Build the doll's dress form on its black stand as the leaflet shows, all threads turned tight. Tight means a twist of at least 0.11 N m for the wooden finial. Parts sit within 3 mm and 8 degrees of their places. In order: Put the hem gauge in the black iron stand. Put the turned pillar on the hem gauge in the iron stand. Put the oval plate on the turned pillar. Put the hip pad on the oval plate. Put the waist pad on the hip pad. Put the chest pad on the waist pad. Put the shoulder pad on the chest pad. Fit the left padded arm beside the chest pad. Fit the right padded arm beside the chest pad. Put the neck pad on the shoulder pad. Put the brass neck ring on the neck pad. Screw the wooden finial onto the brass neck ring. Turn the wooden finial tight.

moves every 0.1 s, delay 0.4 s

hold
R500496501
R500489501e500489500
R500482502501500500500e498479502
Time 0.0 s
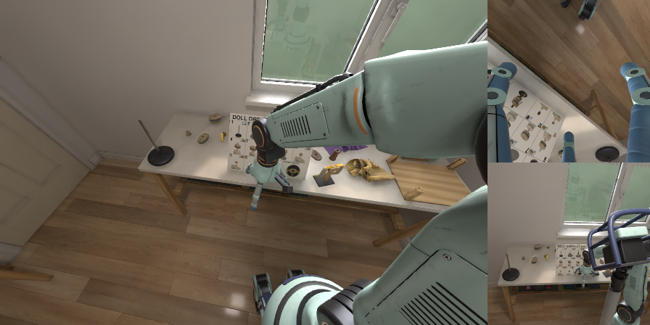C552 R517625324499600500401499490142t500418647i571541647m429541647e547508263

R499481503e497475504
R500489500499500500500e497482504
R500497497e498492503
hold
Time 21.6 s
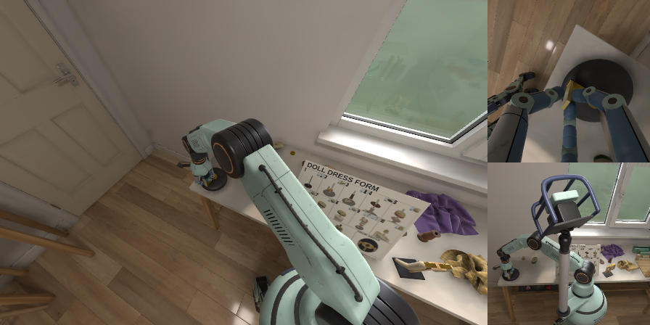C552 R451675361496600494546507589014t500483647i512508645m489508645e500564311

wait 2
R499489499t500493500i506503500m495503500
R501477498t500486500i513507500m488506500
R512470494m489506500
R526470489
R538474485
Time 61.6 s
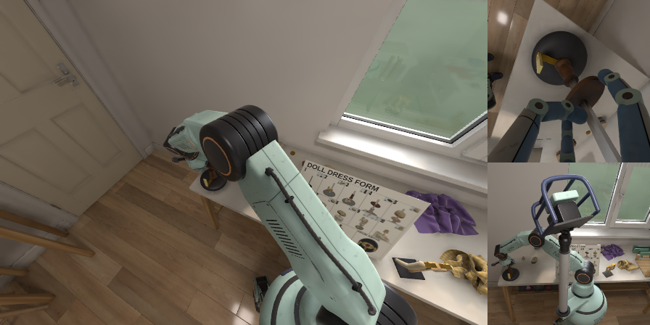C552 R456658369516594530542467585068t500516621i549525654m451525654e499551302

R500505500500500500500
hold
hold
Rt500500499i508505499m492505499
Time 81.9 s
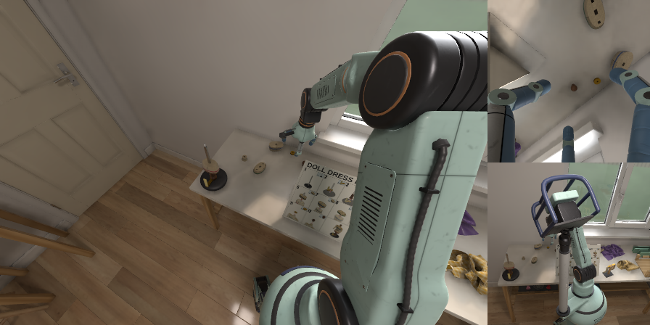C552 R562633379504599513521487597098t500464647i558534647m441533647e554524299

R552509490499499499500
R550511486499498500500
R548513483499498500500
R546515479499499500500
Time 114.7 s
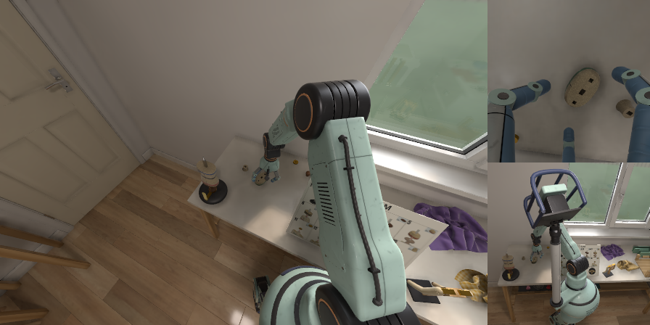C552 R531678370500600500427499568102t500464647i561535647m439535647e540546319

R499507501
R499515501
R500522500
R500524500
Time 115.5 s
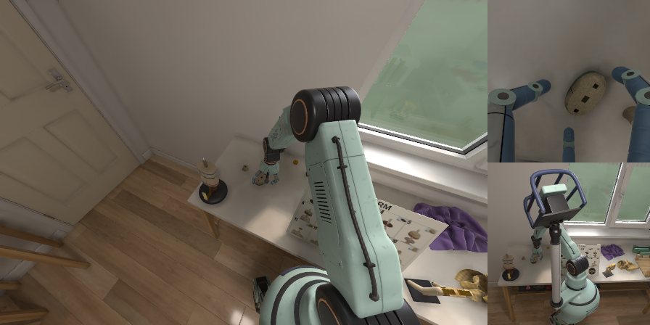C552 R531686370500600500427499568102t500464647i561535647m439535647e540551322

hold
hold
Ri490495502m510494502
hold
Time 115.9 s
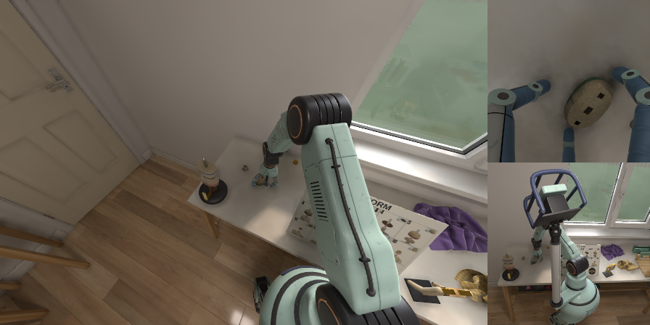C552 R531691371500600501427499568102t500464647i561535647m439535647e540556324

Ri490494502m510494502
Ri490494501m509495501
Ri491495501m509495501
Ri490495500m510495500
Ri489496500
Ri489497500
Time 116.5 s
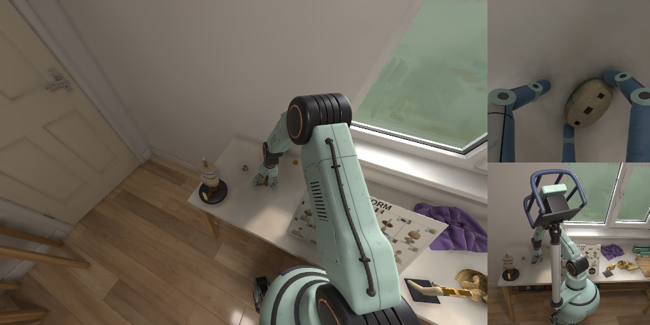C552 R531691370500600501427499568088t500464647i552530649m448530648e540556324

Ri489498500m509498500
hold
hold
R500490500
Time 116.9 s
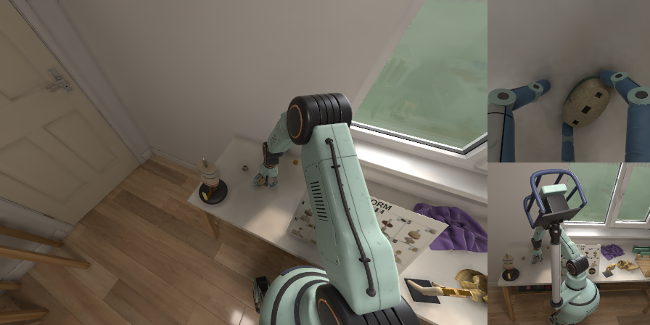C552 R531691371500600501427499568083t500464647i550526649m450526649e540556324

R500478499
R497465497500502500500
R493457495499506500500
R486453491499511500500
R479454488500515500500
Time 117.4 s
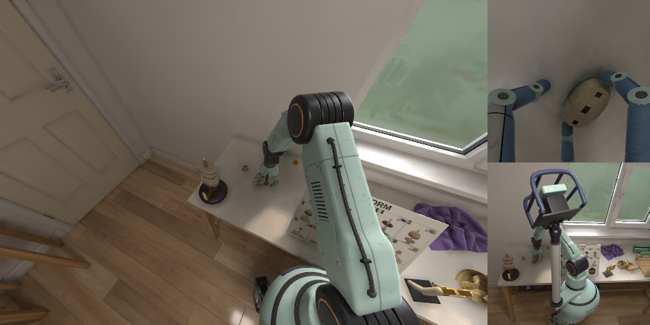C552 R531688370500600501427499568083t500464647i550526649m450526649e540554323

R473456493500518500500
R469459500499518500500
R466461505499518500500
R465462505499518500500
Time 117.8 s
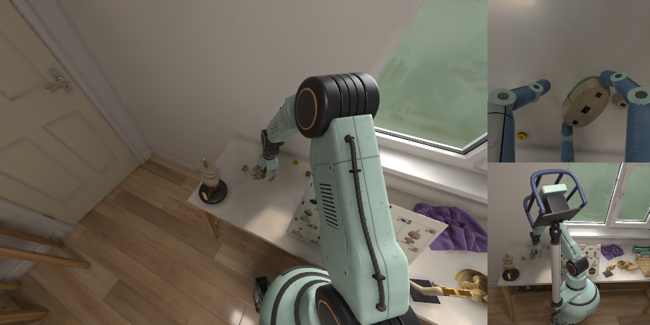C552 R526669367499600501435499576083t500464647i550526649m450526649e539542315

R463461501500518501500
R463463496500517501500
R462463492500517500500
R463466488499517500500
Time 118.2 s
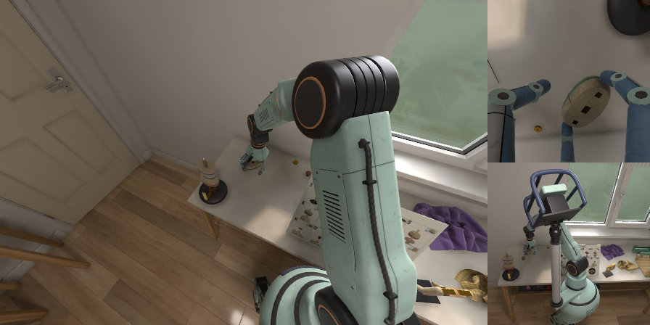C552 R512651367500600501459499591083t500464647i550526649m450526649e535533306

R462465486499518501500
R463466486500518501500
R463466485500517500500
R463466485499517500500
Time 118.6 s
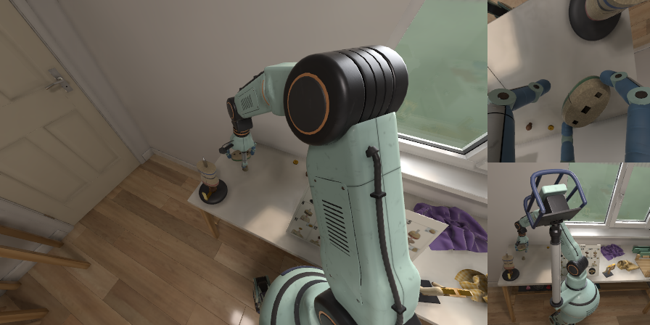C552 R496635364500600501484499599083t500464647i550526649m450526649e530528299

R462468485499518500500
R461473485500518500500
R460489487500517501500
R462506489499515501500
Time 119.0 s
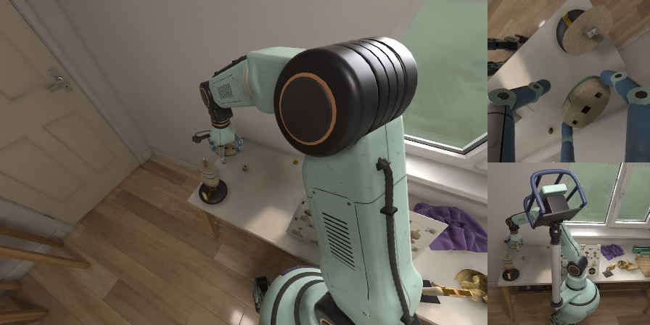C552 R480620358499600500510500599083t500464647i550526649m450526649e526524292

R473515493499510500500
R486517497500505500500
R496511499
R500504499
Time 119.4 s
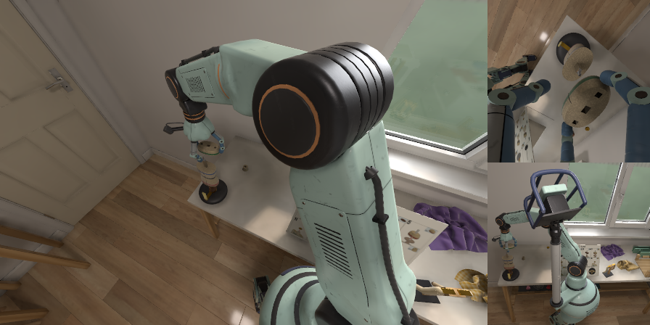C552 R463612351499600500536501593083t500464647i550526649m450526649e520525289

hold
hold
R500500501
R500502500501500501500
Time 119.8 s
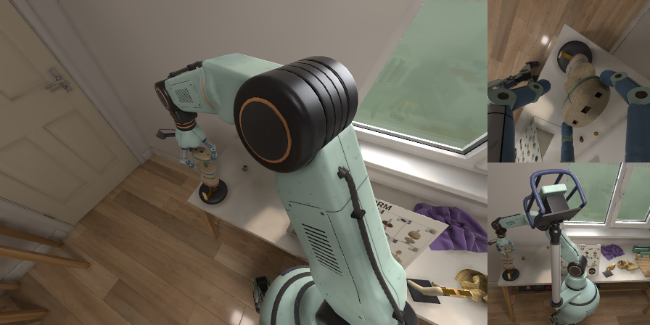C552 R458617350499600499542501591083t500464647i550526649m450526649e515528291

R500504500
R500505500501500500500
R499506500
R499506500
R500505500
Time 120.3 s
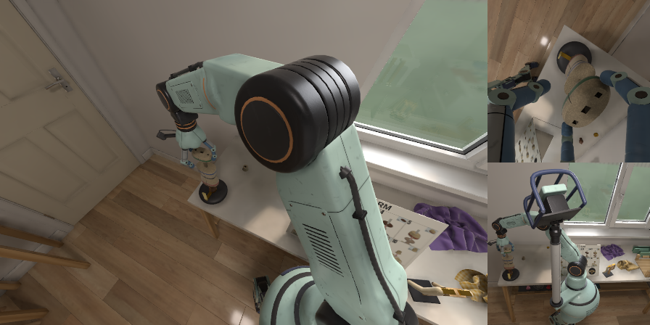C552 R458618350498600500542501591083t500464647i550526649m450526649e515528290

R501505500
R501506500
R500506500
R500506500
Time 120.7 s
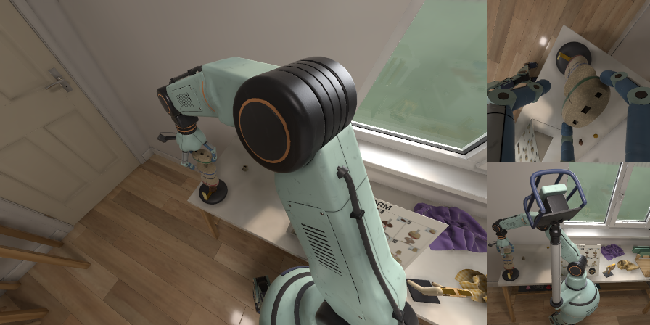C552 R457620350498600501542500591083t500464647i550526649m450526649e515528291

R500506500
R500505500
R500505500
R500505500
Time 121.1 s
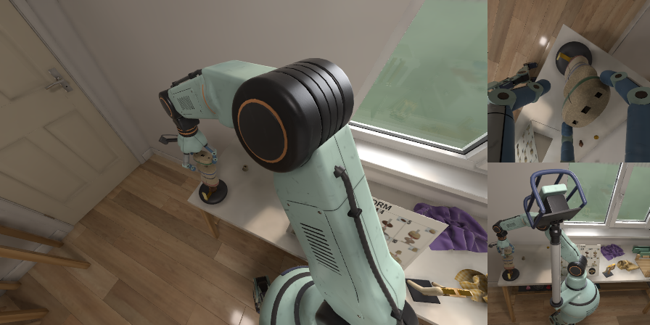C552 R458623350498600501542500591083t500464647i550526649m450526649e514529291

hold
R500501500
hold
hold
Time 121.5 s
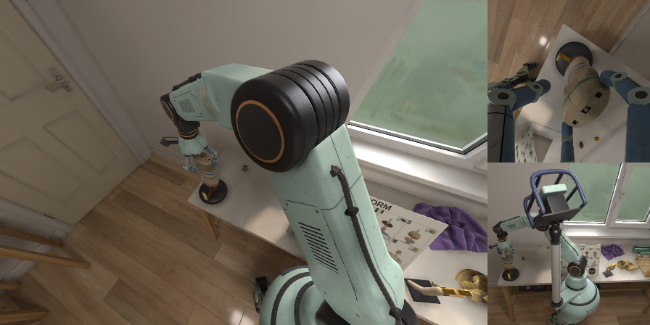C552 R458625350498600501542500591083t500464647i550526649m450526649e514530292

R500508500
R500516500
R500518500
R499515500
R500512499
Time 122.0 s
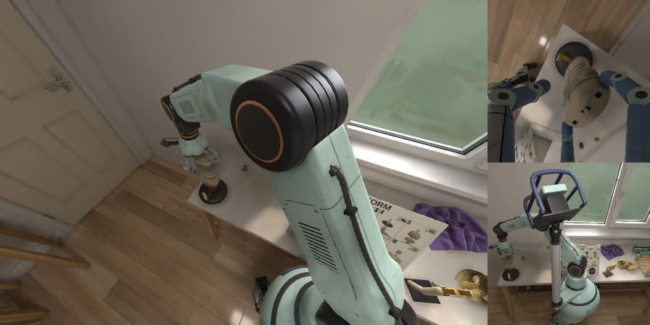C552 R457626350498600501542500591083t500464647i550526649m450526649e514530292

R500508499
R500504500
hold
hold
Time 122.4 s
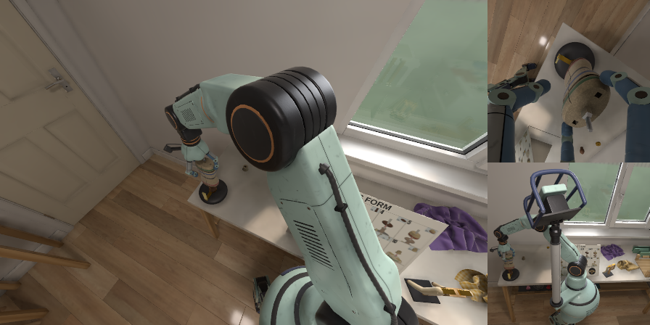C552 R457633350498600501542500591083t500464647i549526649m449526649e512532294

Ri508505500m492505500
Ri511506499m489506499
Ri514508498m487508498
Ri508505498m493505498
Ri501502499m500502499
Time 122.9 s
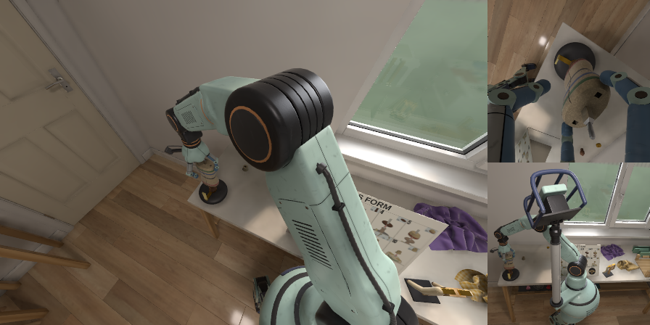C552 R457635350498600501542500591083t500464647i550526649m449526649e512533294

Ri497500500m504500500
Ri497500500m504500500
hold
Ri499500499
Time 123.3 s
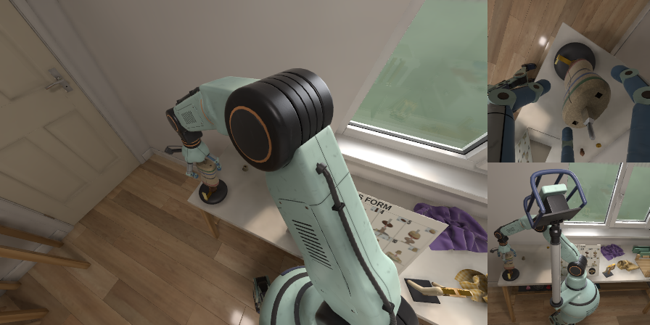C552 R457635350498600501542500591102t500464647i562534647m438534647e512533294

Ri499500499
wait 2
R500488500t500506500i495497500m504498500
R500475500i490494500m509495500
R500462499500505500500t500506500i489494500
R501456499500510500500t500506500i490494500m509495500
R505457498500514500500i489494500m509495500
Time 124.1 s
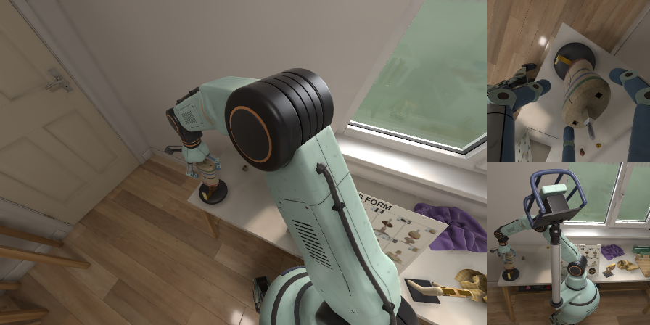C552 R457635350498600501542500591097t500464647i558534647m442534647e512533294

R511464496500518500500i490494500m509495500
R525481491499519499500i490494500m509494500
R538496487499518499500i490494500m510494500
R544502484500518500500i490494500m510494500
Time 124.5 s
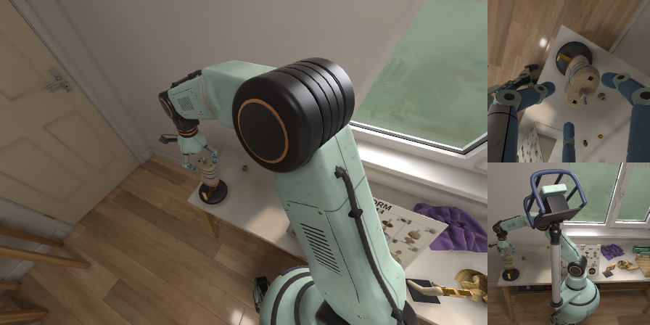C552 R458620350498600501549500587077t500472647i547527647m451529647e515528290

R545503483500519500500i490494500m511494500
R546504483500519499500i491495500m511493500
R546505483500519499500i496498500m507496500
R545505483500519499500i496498500m506497500
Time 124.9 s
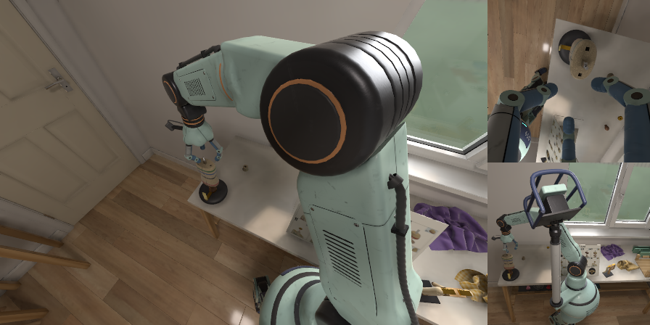C552 R468611346499600501570500571057t500474647i535520647m462522647e523520284

R546504483500519499500m504498499
R545504483499518499500
R545504483499518500500
R546504483500519499500
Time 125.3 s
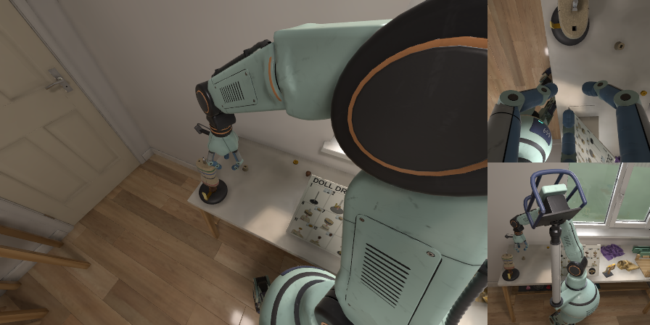C552 R488613339499600502588500548040t500474647i525514647m474515647e535513275

R545504484500518499500
R545504484500518499500
R545505483500518499500
R546505483500519499500
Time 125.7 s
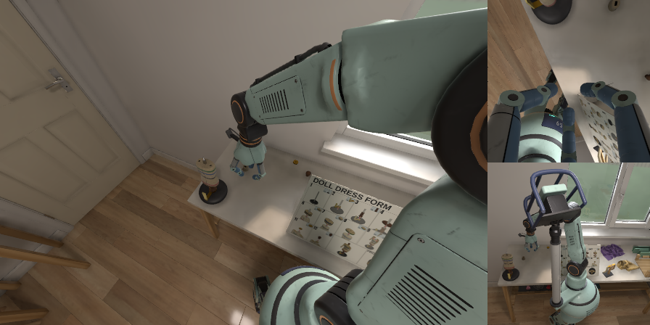C552 R508615331499600502598501521036t500474647i523513647m477513646e544508266

R546504483500519499500
R545504484500519499500
R545504484499519499500
R546504483499518499500
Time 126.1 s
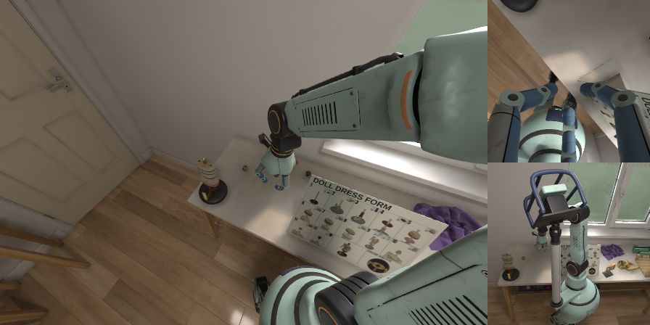C552 R528617324500600502600501494036t500474647i522513647m477513646e551506255

R547505483500518498500
R546505483500519498500
R545505483500519499500
R544506482500518499500
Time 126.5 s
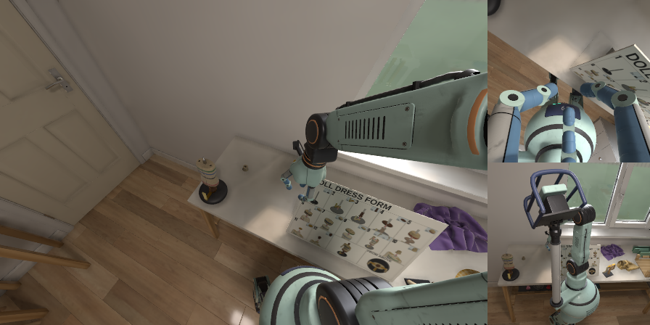C552 R547619317500600502594501465036t500474647i522513647m477513646e552505247

R544508480500518498500
R544509480499519498500
R543509479499519499500
R542511478500518499500
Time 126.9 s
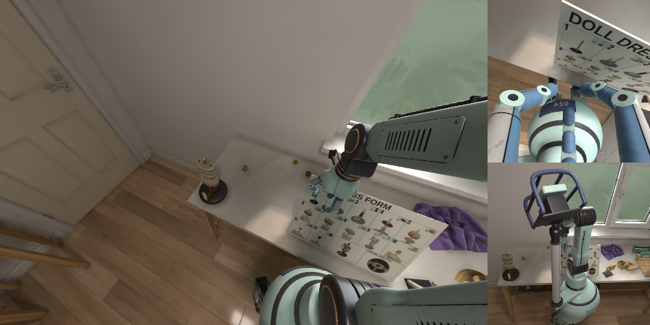C552 R567621310500600502580501440036t500474647i522513647m477513646e550505243

R541512477500518498500
R541512477500518498500
R541513476500519499500
R540514475499519499500
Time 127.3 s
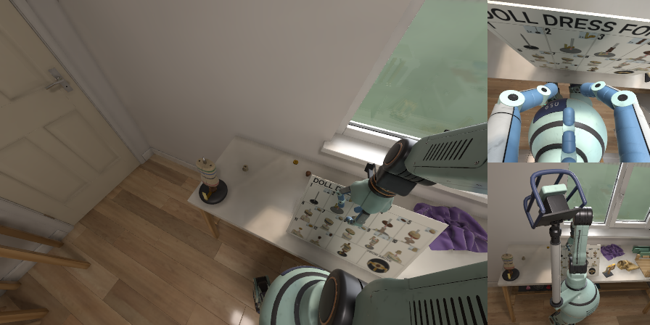C552 R586625301501600502560501420036t500474647i522513647m478513646e549505246

R539515474499518498500
R539516473500518498500
R539516473500519499500
R539516473500519499500
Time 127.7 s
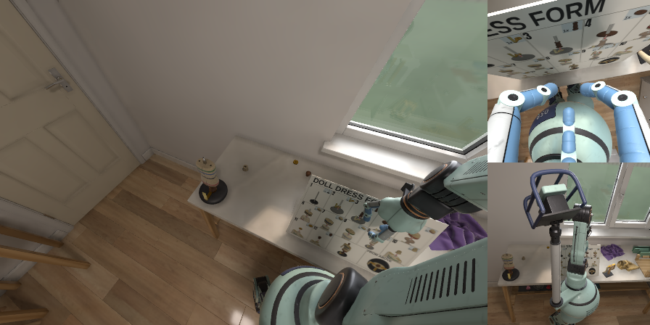C552 R604630290501600502536502407036t500474647i522513647m478513646e555505253

R539516474499518499500
R539516474499518499500
R539516473500519499500
R539516473500518498500
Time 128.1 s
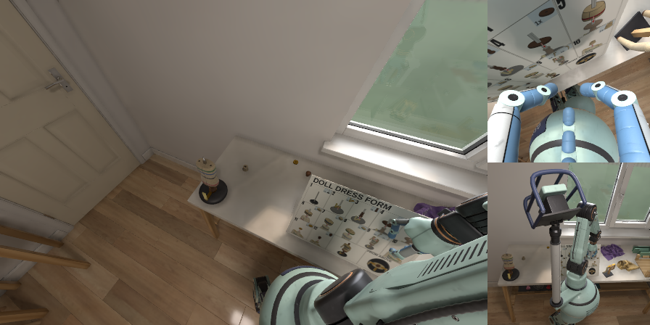C552 R620637279503600502508502400036t500474647i522513647m478513646e568507259

R539516473500518499500
R538516474500518499500
R535515476499517499500
R528512481499513499500
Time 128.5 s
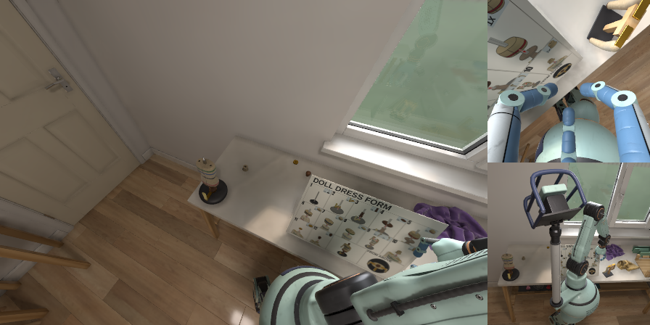C552 R637644267503600502480502402036t500474647i522513647m478513646e584512259

R519508488500509499500
R510504494
hold
hold
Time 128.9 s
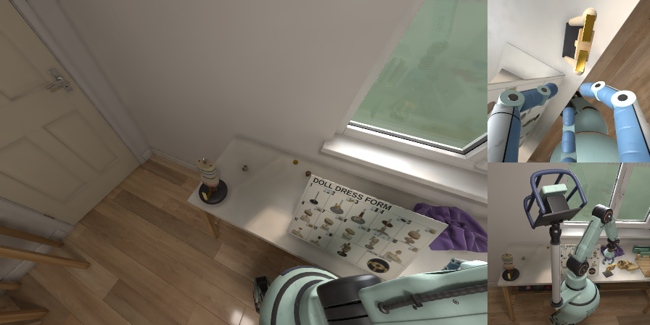C552 R653650256504600501454503411036t500474647i522513647m478513646e599518256

hold
R499507501500502500500
R498515502500504500500
R498522502
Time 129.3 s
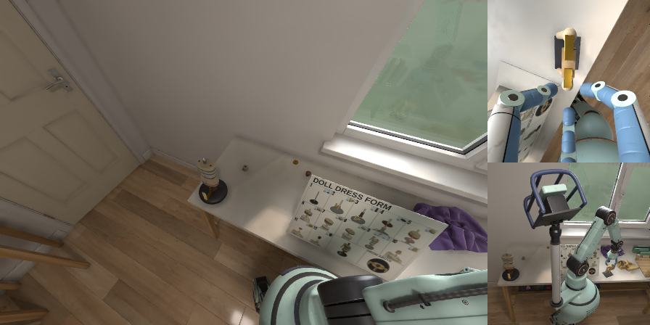C552 R658652252504600501447503415036t500474647i522513647m478513646e604521254

R499524501
R500520500
R500514500
R500507500
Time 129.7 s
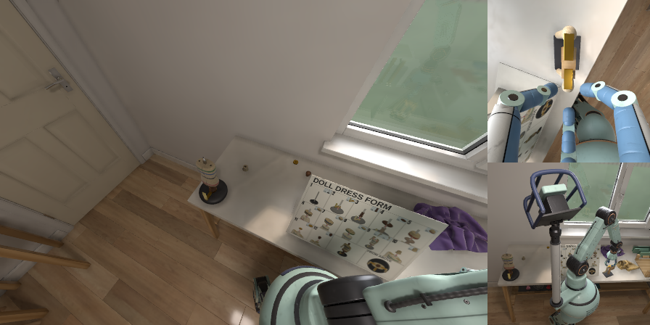C552 R658655253504600500445503417036t500474647i522513647m478513646e606522254

hold
R500500500
hold
Rt500506500i496497500m504498500
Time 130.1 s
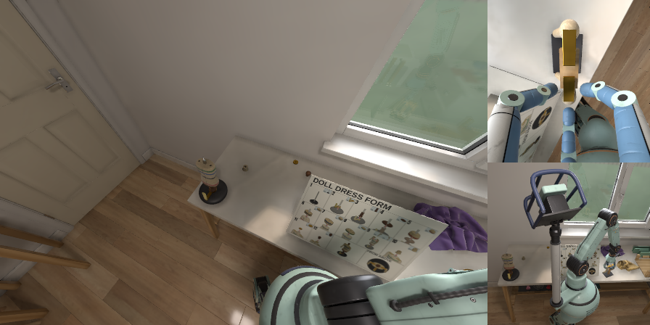C552 R658664253504600500444503417036t500474647i522513647m478513646e612527255

hold
Rt500506500i496497500m504498500
Rt500506500i495498500m504498500
Rt500506500i495498500m504498500
Rt500506500i495498500m504498500
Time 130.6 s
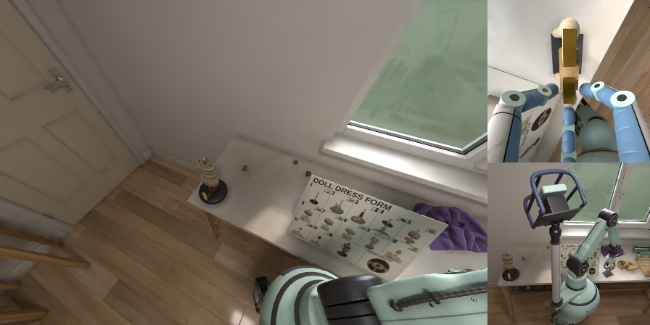C552 R657665253505600500444503417031t500477647i521512647m479512646e612527255

Rt500506500i495497500m504497500
Rt500502499i499499499m500499500
R499500500499501500500t500507496i492495495m507495496
Rt500513493i485491491m514492492
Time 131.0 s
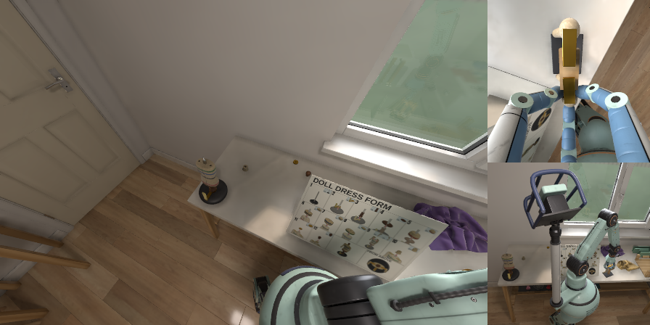C552 R658665253505600500444503417019t500485647i516509647m484510646e612527255

R500501500500500500500t500517491i480488488m519489489
hold
Rt500515492m517490490
hold
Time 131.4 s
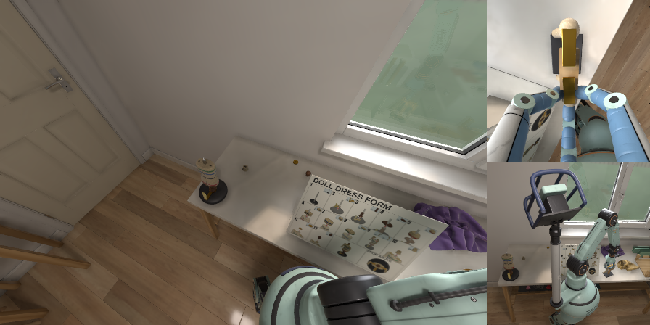C552 R657665253505600500444502417016t500486647i515509647m485509646e612527255

Ri481489489
R500498500
R500489500
R499478500
R498466504500498500500
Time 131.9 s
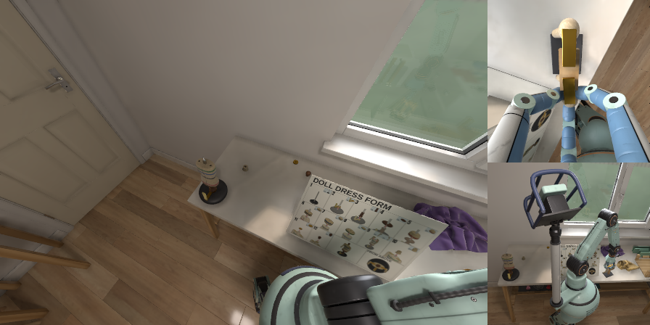C552 R658665253505600500444503417014t500487647i514508646m486508646e612527255

R496457510500494500500
R492455519499489500500
R488455527499485500500
R487457531499483501500
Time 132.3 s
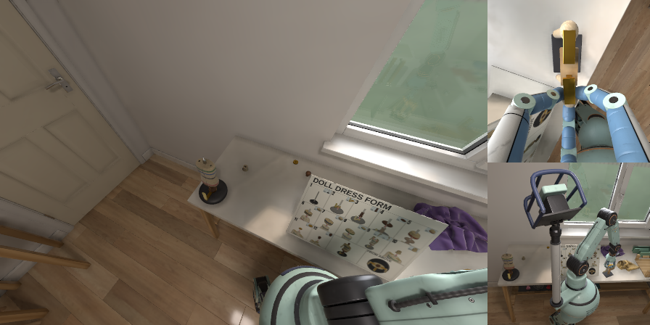C552 R657660253505600500444503417014t500487647i514508646m486508646e609524255

R487457531500482501500
R487457531500482501500
R487457531500482501500
R483460532499482501500
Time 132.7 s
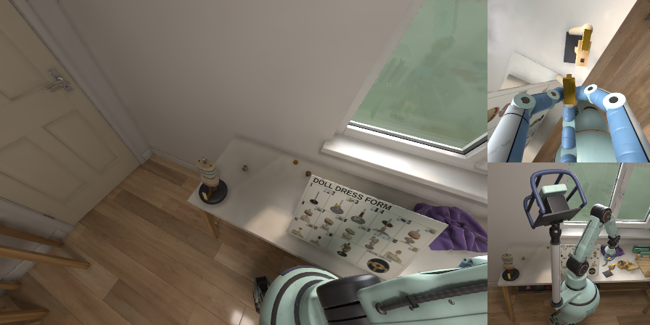C552 R654641261506600500457502410014t500487647i514508646m486508646e592515257

R479465532499482500500
R470475532500481500500
R463485532500481501500
R458493530499482501500
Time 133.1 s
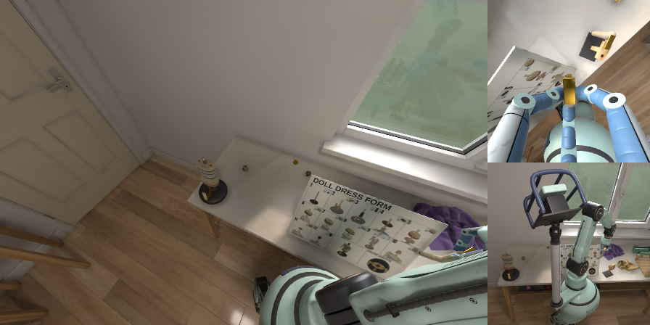C552 R648622274505600500482501402014t500487647i514508646m486508646e577509258

R454498529499482501500
R453501529500482501500
R452501529500482501500
R453501528500483502500
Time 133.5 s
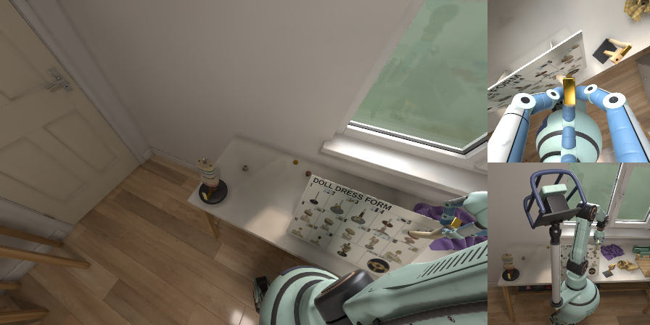C552 R635611287506600500510499401014t500487647i514508646m486508646e563506256

R453501529500483502500
R453501529500483501500
R453501529500482501500
R452501529500482501500
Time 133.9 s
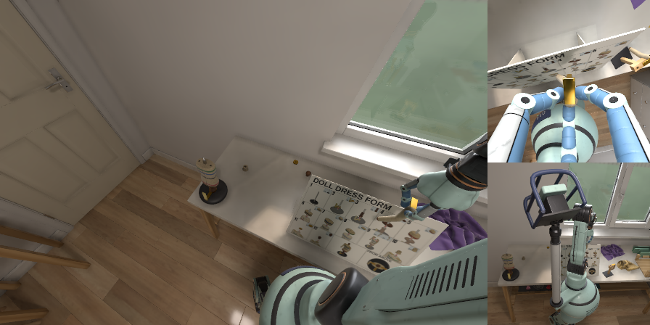C552 R615610300506600500536498407014t500487647i514508646m486508646e553505252

R452500528500483501500
R452500528499483502500
R452501528499482502500
R451502527500482501500
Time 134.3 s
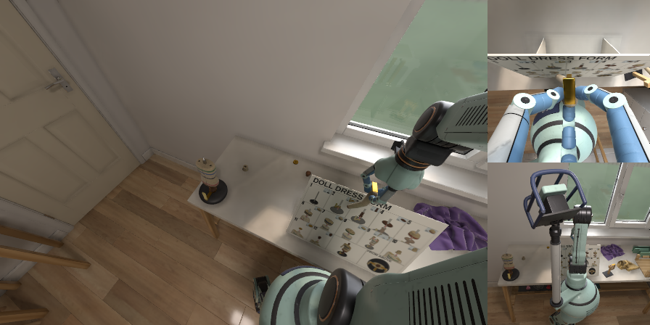C552 R595610312506600500559496419014t500487647i514508646m486508646e551505249

R449501525500482501500
R450501524499482502500
R450501524499483502500
R450501525500483501500
